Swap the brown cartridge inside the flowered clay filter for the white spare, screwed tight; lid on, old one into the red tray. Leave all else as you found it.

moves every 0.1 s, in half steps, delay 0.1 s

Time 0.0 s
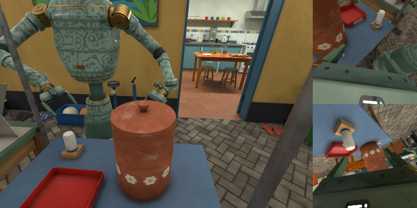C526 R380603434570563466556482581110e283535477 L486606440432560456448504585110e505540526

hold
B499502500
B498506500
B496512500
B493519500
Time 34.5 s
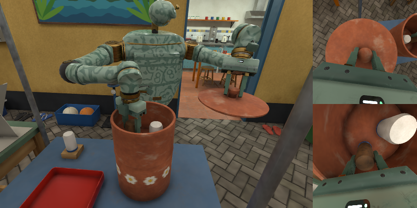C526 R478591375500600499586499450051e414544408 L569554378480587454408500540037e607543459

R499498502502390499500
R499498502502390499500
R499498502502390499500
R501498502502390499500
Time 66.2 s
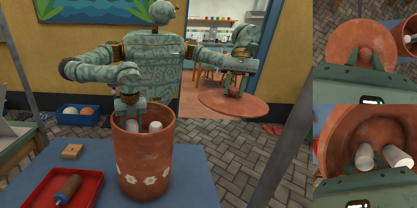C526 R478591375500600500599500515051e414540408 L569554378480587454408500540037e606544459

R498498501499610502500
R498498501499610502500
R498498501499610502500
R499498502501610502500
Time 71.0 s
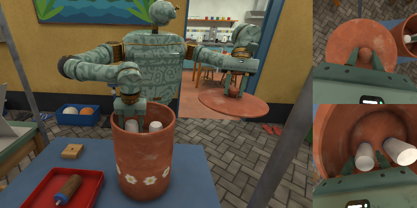C526 R478591375500600500599500510061e414540408 L569554378480587454408500540037e606544459

R499498502500438500500
R501498502500478500500
hold
hold
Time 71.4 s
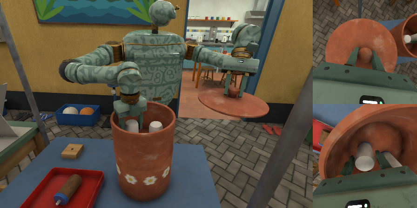C526 R478591375500600500583500556061e414543408 L569554378480587454408500540037e606544459

R498498501500502500460
R498498501500500500460
R499498502500500500460
R499498502500500500490
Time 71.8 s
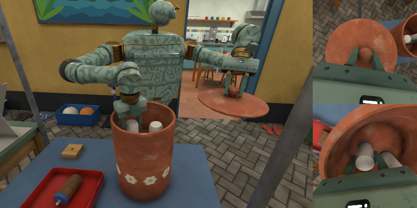C526 R478591375500600500583500556051e414543408 L569554378480587454408500540037e606544459

R499498502500508500490
R499498502500546500490
R499500502500588500500
R499500502498608501500
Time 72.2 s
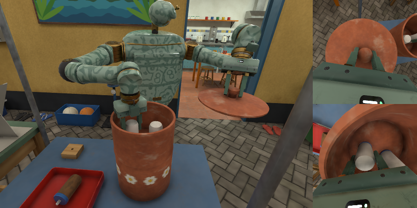C526 R478591375500600500590500543051e414542408 L569554378480587454408500540037e606544459

R499500502498610501500
R499500502498610501500
R499500502499610502500
R499500502501610502500
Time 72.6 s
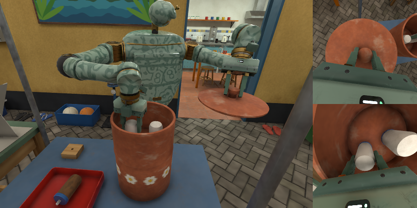C526 R478591375500600500593500463051e413537408 L569554378480587454408500540037e606544459

R499500502501610502500
R499500502501610502500
R499500502501610502500
R499500502501610502500
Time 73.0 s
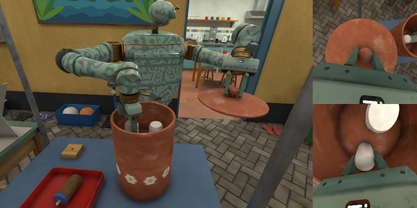C526 R478591375501600500535500406051e413532408 L569554378480587454408500540037e606544459

R499500502501610502500e508468500
R499500502501610502500
R499500502501610502500
R499500502501610502500
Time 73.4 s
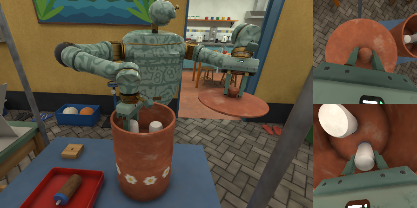C526 R478592375501600500454500411051e414526408 L569554378480587454408500540037e606543459

R499500502501610502500
R499500502501610502500
R499500502501610502500
R498498501501610502500
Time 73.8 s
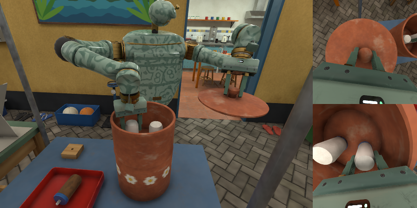C526 R478592375501600500403501474051e415521408 L569554378480587454408500540037e606543459

R496498501501610502500
R496498501501610502500e513468502
R496498501501602502500
R496498501501564502500
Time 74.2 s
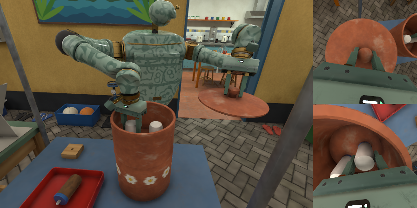C526 R478592375501600500416501554051e417515409 L569554378480587454408500540037e606543459

R496498501501524502500
hold
hold
R496498501501498502515
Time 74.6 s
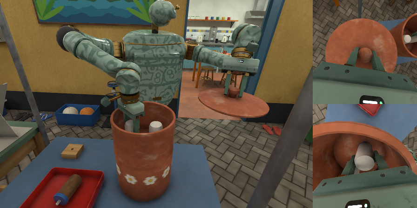C526 R478592375501600500435501576051e419513409 L569554378480587454408500540037e606543459

R496498501501498502510
R499498502
hold
R501498502500492500500
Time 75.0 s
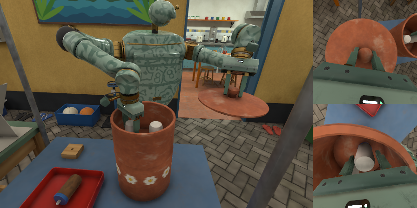C526 R477592375500600500435500576061e419512409 L569554378480587454408500540037e606543459

R501498502499454498500
R499498502501412498500
R499500502502392499500
R499500502500390500500
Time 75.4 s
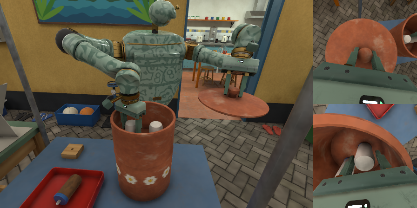C526 R478592375501600500413501549061e417515409 L569554378480587454408500540037e606543459

R501498502500390500500
R501498502500390500500e497522497
R499498502500390500500
R499498502500390500500
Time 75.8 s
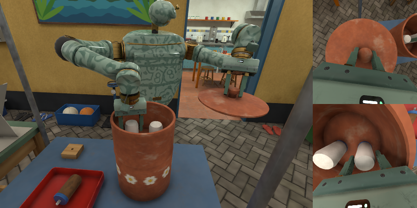C526 R478592375500600501405500469061e416521408 L569554378480587454408500540037e606544459

R499500502500390500500
R499500502500390500500
R501498502500390500500
R500498500500390500500
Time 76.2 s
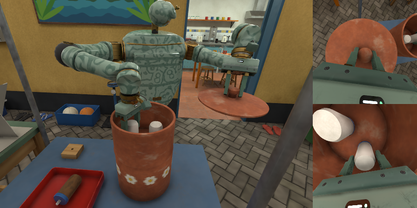C526 R478592375500600500460500409061e414527408 L569554378480587454408500540037e606544459

R498500501500390500500
R499500502502390499500e498518501
R499498502502390499500
R501498502499390498500
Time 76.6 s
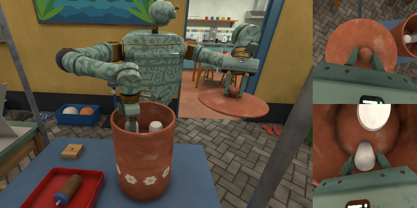C526 R478592375499600501541501409061e414532408 L569554378480587454408500540037e606544459

R499500502499390498500
R499500502500390500500
R501498502500390500500
R501498502499390498500
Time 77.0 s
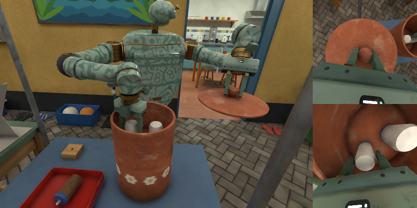C526 R477592375499600500595501469061e414537408 L569554378480587454408500540037e606544459

R501498502499390498500
R499498502500398500500
R499500502500438500500
R501500502500478500500
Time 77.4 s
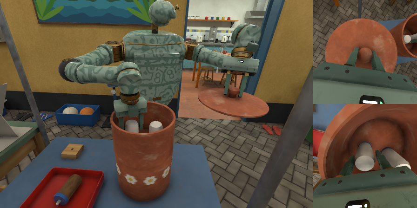C526 R478592375500600500588500548061e414543408 L569554378480587454408500540037e606544459

hold
hold
R499498502500502500460
R499498502500502500460
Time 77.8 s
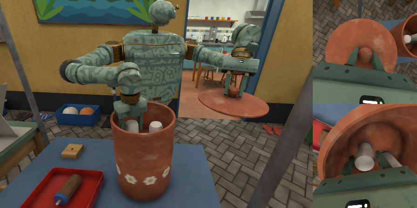C526 R478592375500600500583500556061e414543408 L569554378480587454408500540037e606544459

R499498502500500500460
hold
hold
R501498502499500498490
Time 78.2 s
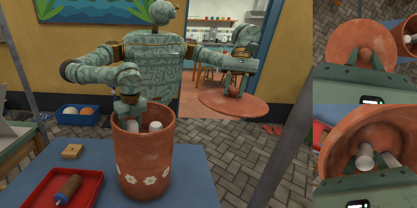C526 R478592375499600500583500556051e414543408 L569554378480587454408500540037e606544459

R501498502499508498490
R499498502500546500490
R499498502500588500500
R499498502498606501500
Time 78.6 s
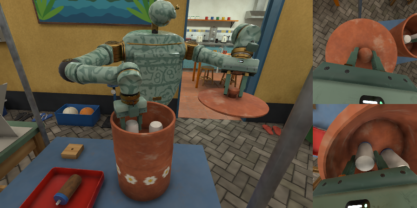C526 R478592375500600500594500535051e414542408 L569554378480587454408500540037e606544459

R499498502498610501500
R499498502499610502500
R499498502499610502500
R499498502501608502500
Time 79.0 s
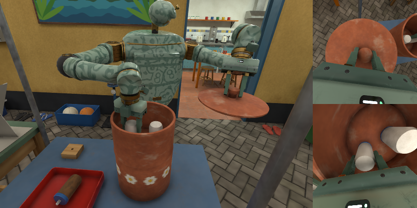C526 R478592375500600500589500454051e413537408 L569554378480587454408500540037e606544459

R499498502501608502500
R499498502501610502500
R499498502501610502500e506468498
R497498503501610502500
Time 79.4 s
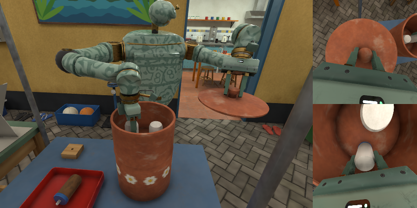C526 R478592375501600500526500403051e413533408 L569554378480587454408500540037e606544459

R497498503501610502500
R497498503501610502500
R497498503501608502500
R497498503501608502500
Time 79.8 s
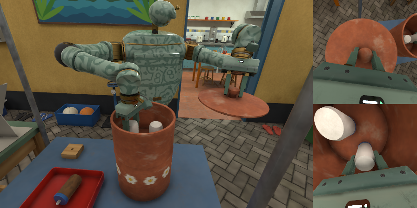C526 R478592375501600500446500416051e414527408 L569554378480587454408500540037e606544459

R497498503501610502500
R497498503501610502500
R497498503501610502500
R497498503501610502500e513466502
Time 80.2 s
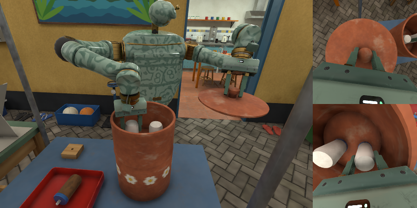C526 R478592375501600500402501482051e415521408 L569554378480587454408500540037e606544459

R497498503501606502500
R497498503501586502500
R497498503500566500500
R497498503500548500500
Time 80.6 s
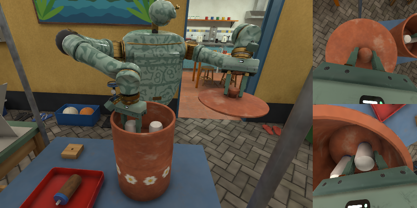C526 R478592375501600500413501550051e417516409 L569554378480587454408500540037e606543459

R498498501500534500500
R498498501500522500500
hold
hold
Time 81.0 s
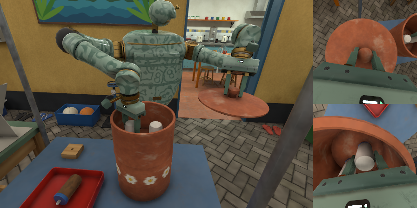C526 R478592375501600500424501565051e418514409 L569554378480587454408500540037e606543459

R498498501500504500515
hold
hold
hold
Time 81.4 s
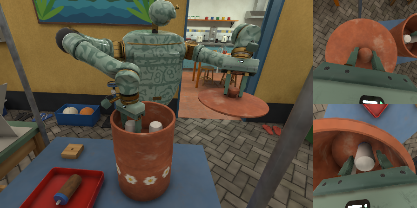C526 R478592375501600500425501566066e418514409 L569554378480587454408500540037e606543459

R501496502
R501484502
R499470502 L497494503
R499444502 L486494502
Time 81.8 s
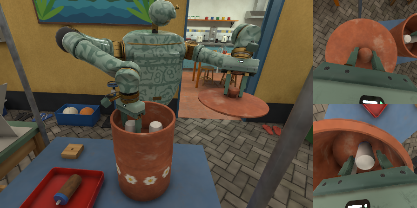C526 R478590375501600500426501567066e418513409 L569554378480587454408500540037e606543459

R499422502 L471494502
R494410502499500502500 L446496501
R484412502497496503503 L423498499
R457428504491490505500 L403498497
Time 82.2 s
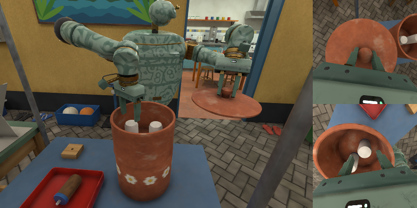C526 R477573375500600499425501566066e417506412 L561554378480587454408500540037e604543457

R426450504483482507505 L393498495
R400474506477476509500 L389498497
R383488506472470510503 L391498498
R377492506470468513500 L393498497499500498500e429496464
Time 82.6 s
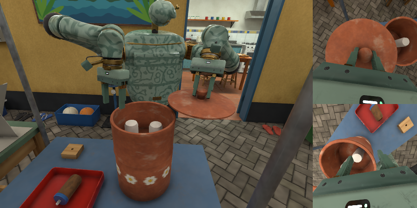C526 R460564376496599485416505554076e403502420 L538555376480587455408499540037e593542449

R377492508470468513503 L393498495e424494468
R384494508472470512500 L391498496
R396494507476474511500 L391498496
R424496505482480509500 L393500497
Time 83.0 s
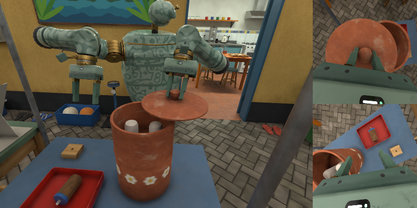C526 R434563377495592462405508532079e379513435 L514556374480587455408500540037e577540442

R453498503488488508500 L399500496
R478498502 L413506496498500501500
L433512498
R501498502500500500500 L459518501
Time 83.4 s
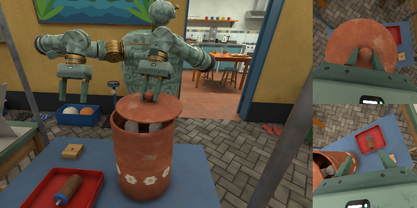C526 R425562377495589455403506524079e371523444 L493558373480587455408500540037e559537439

L480522502
L496518501
L501512502
hold
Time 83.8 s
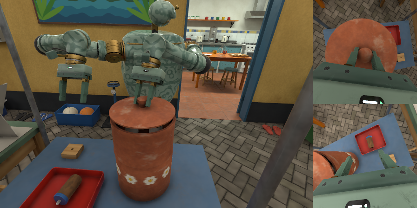C526 R425562377495589455403506524079e371523444 L489563373480587455408500540037e554539439

hold
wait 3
L502496501
hold
hold
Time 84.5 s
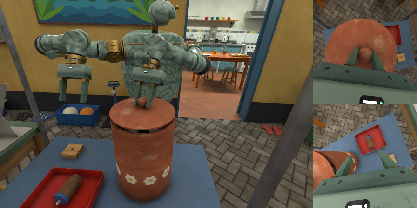C526 R425562377495589455403506524079e371523444 L489564373480587455408500540037e554540439

L501494504
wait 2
L501496502
hold
L501500502
L499504502
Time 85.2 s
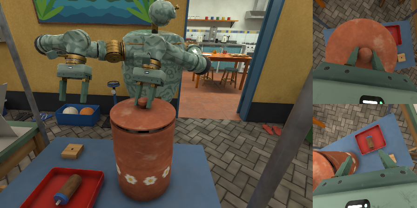C526 R425562377495589455403506524079e371523444 L489564373480587455408500540037e554540439

L501508502
L501510502
L501508502
L501504504
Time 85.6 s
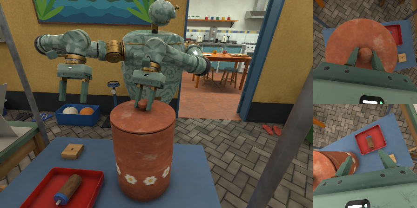C526 R425562377495589455403506524079e371523444 L489567372480587455408500540037e554542439

hold
hold
L501498502
hold
L501502502500500500538
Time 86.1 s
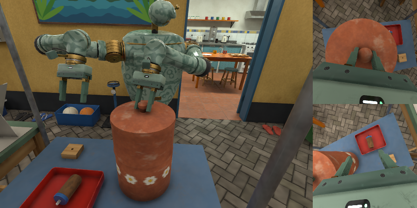C526 R425562377495589455403506524079e371523444 L489567373480587454408500540037e554542439

hold
hold
hold
L500498500
L501490504
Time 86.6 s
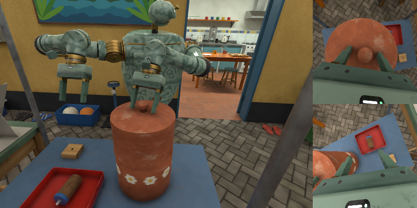C526 R425562377495589455403506524079e371523444 L489568373480587454408500540075e555543439

L503482510
L507466517
L510452522
L517440529
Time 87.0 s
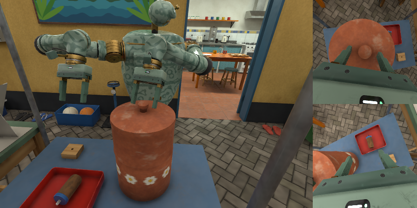C526 R425562377495589455403506524079e371523444 L490562375480587454408500540075e556541439

L521436531
L534436530
L543438525
L550446521
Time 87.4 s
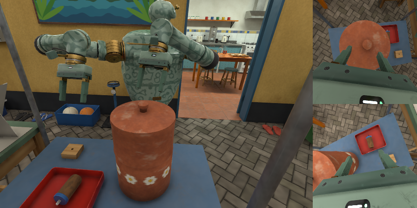C526 R425562377495589455403506524079e371523444 L496549381480586454408500540075e562534439

L549458517
L537470512
L523480508
L511490503
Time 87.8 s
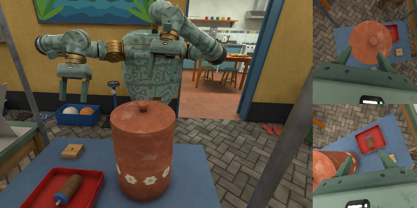C526 R425562377495589455403506524079e371523444 L505541384480586454408500540075e570528440

hold
hold
L501500502
hold
